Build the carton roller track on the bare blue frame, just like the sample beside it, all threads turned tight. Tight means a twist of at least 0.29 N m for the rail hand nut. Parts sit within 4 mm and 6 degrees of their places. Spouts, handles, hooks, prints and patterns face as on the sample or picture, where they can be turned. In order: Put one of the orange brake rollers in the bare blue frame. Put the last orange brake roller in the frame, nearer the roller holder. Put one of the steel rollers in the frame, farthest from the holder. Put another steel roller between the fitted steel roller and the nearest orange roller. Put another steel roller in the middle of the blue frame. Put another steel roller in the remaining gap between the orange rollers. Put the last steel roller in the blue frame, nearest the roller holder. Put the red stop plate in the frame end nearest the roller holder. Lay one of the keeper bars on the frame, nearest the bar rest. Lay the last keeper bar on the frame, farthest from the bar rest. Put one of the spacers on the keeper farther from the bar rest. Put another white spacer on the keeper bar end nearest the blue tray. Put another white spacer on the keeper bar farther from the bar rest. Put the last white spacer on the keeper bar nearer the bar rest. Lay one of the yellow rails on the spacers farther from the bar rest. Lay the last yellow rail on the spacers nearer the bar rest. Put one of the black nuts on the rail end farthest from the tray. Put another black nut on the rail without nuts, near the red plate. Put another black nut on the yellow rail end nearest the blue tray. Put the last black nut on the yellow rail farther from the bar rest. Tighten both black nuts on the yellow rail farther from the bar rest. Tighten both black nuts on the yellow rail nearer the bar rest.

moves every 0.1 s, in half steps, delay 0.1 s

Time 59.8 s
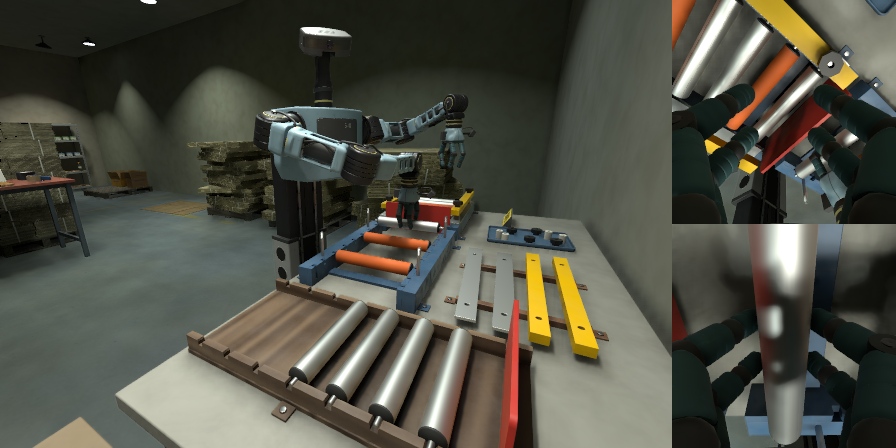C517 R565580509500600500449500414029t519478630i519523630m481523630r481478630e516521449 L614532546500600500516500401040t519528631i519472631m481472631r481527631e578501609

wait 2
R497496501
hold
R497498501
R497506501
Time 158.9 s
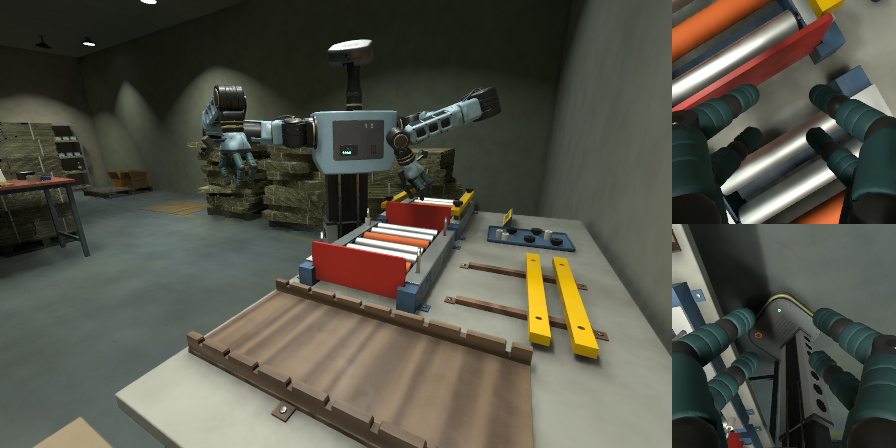C517 R430531464500600500423500564039t519472631i519528631m481528631r481472631e395495529 L582554515543587524548501412034t519525631i519475631m481475631r481526631e629482516

L648500492499494497500
L646500491499494497500
L646500491499494497500
L646500491500494496500
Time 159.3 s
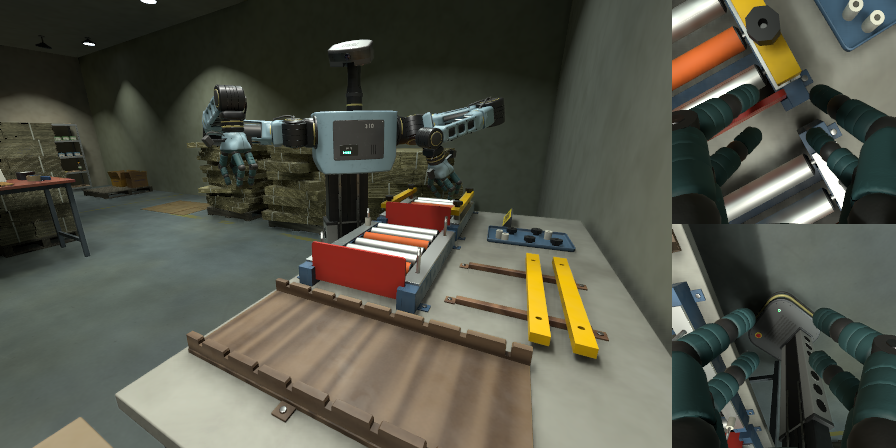C517 R430531464500600500423500564039t519472631i519528631m481528631r481472631e395495529 L603554513542587525551501414034t519525631i519475631m481475631r481526631e642486535

L646500491500494496500
L646500491500494496500
L648500492499494497500
L648500492499494497500
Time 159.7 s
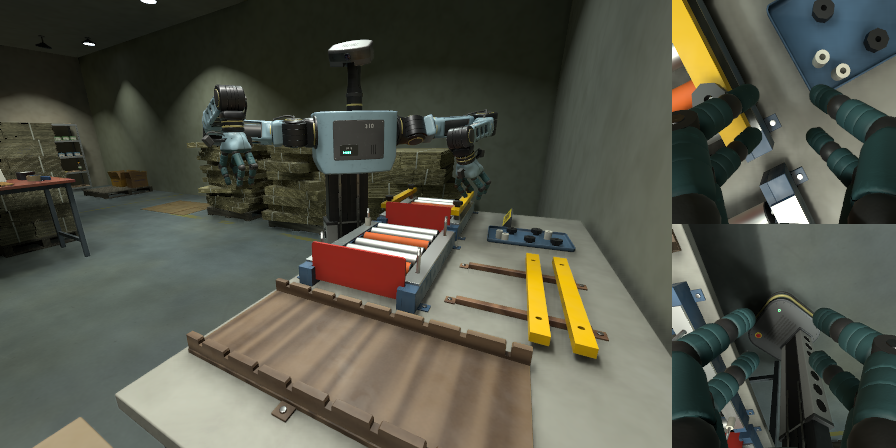C517 R430531464500600500423500564039t519472631i519528631m481528631r481472631e395495529 L630554511541587527554501416034t519525631i519475631m481475631r481526631e647497560

L647500494500494496500
L648502492500494496500
L648506492500494496500
L646512491499494497500
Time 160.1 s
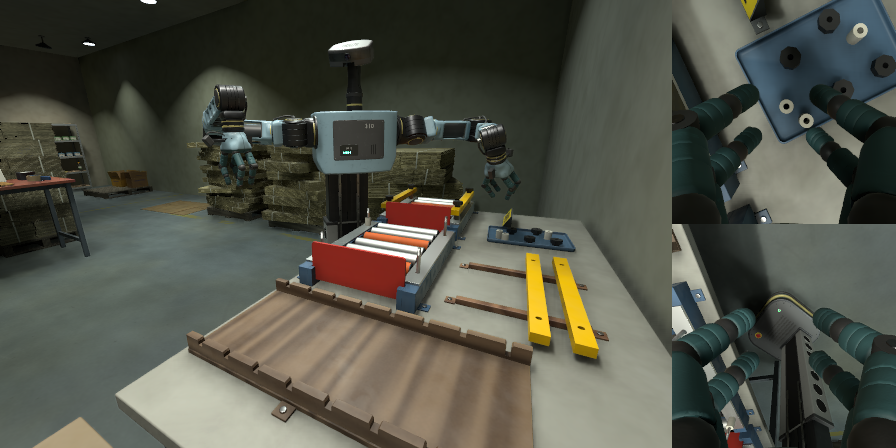C517 R430531464500600500423500564039t519472631i519528631m481528631r481472631e395495529 L654555509540587529558501418034t519525631i519475631m481475631r481526631e647501568

L643522492499494497500
L641532493499496497500
L636546492500496496500
L627562491499496497500
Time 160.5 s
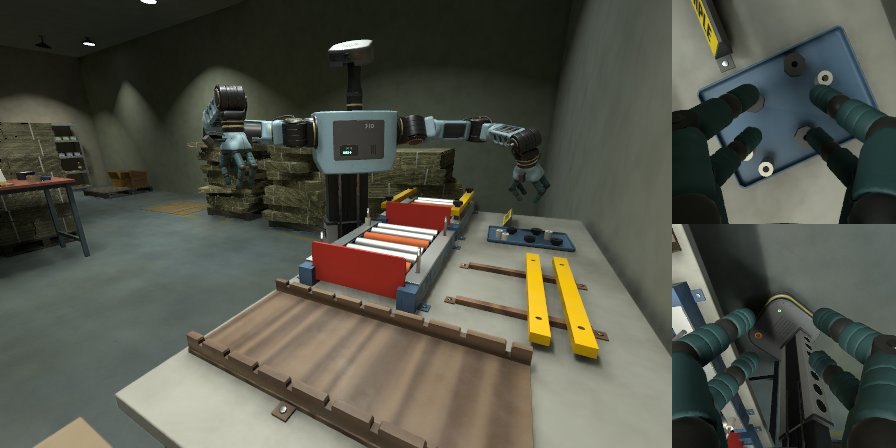C517 R430531464500600500423500564039t519472631i519528631m481528631r481472631e395495529 L677560507539587531561501421034t519525631i519475631m481475631r481526631e647500566

L609582494
L588596495498498496500
L558594498
L531578500
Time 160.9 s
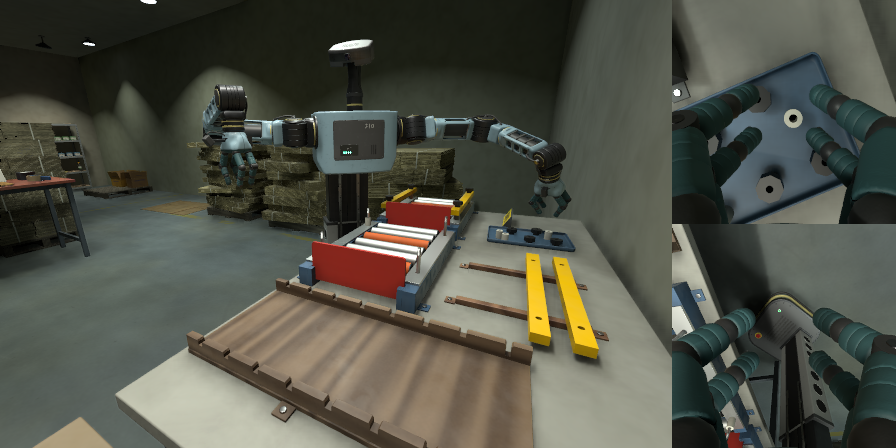C517 R430531464500600500423500564039t519472631i519528631m481528631r481472631e395495529 L692572506538587532563501422034t519525631i519475631m481475631r481526631e647499559

L511548502
L503524502
hold
hold
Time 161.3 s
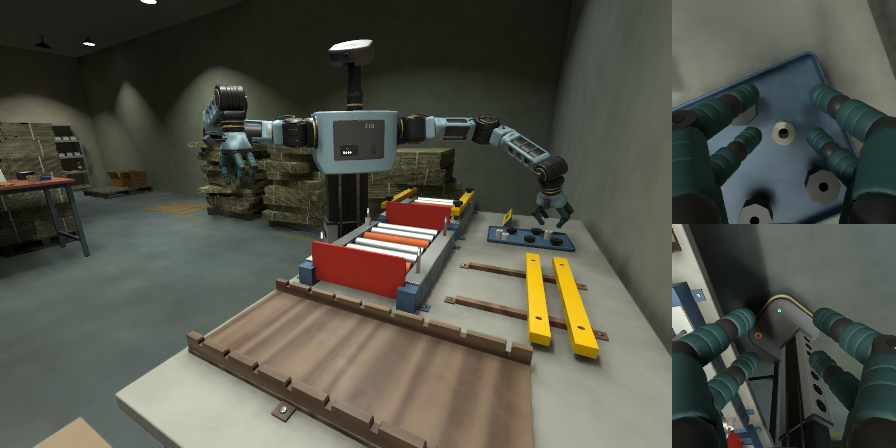C517 R430531464500600500423500564039t519472631i519528631m481528631r481472631e395495529 L695581506539587531562500422034t519525631i519475631m481475631r481526631e647500553

L499500502500500500500
L499498502
L499508502
L497524501
L497536501
